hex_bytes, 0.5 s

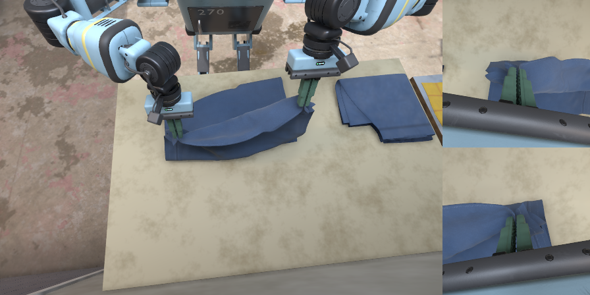R -122 562 255, 3 94 -33, -100 1 -9, 4. L 208 469 303, 3 92 -39, -100 -1 -9, 3. Base. Camera 739, 0 94 35, 100 0 0

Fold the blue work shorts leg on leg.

98590287C7EC7F9842F9F9BC9028BD7EC805836FB163085C83A
